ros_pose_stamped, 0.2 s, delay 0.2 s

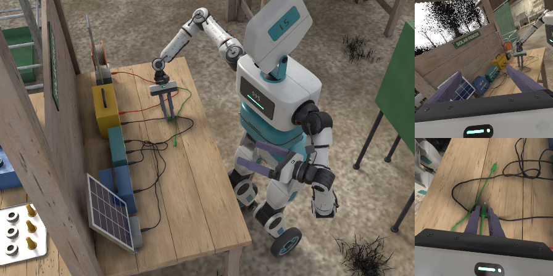R 316 -417 19, 18 56 -81, 95 -31 0, 22. L 377 235 424, 38 -92 -11, -89 -33 -32, 128. Base. Camera 1057 928 1592, -39 -54 -75, -81 59 0
right_pose: {position: {x: 0.3162, y: -0.4169, z: 0.0189}, orientation: {x: -0.771, y: -0.558, z: -0.248, w: 0.181}}
right_gripper: {position: 0.0219}
left_pose: {position: {x: 0.3767, y: 0.2354, z: 0.4236}, orientation: {x: 0.544, y: -0.508, z: 0.609, w: 0.276}}
left_gripper: {position: 0.1280}
base: {forward: 0.0000, left: 0.0000, turn_left: 0.000}

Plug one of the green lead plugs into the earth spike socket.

right_pose: {position: {x: 0.3164, y: -0.4170, z: 0.0164}, orientation: {x: -0.771, y: -0.558, z: -0.248, w: 0.181}}
right_gripper: {position: 0.0000}
left_pose: {position: {x: 0.3767, y: 0.2355, z: 0.4236}, orientation: {x: 0.544, y: -0.508, z: 0.609, w: 0.276}}
base: {forward: 0.0001, left: -0.0001, turn_left: 0.000}
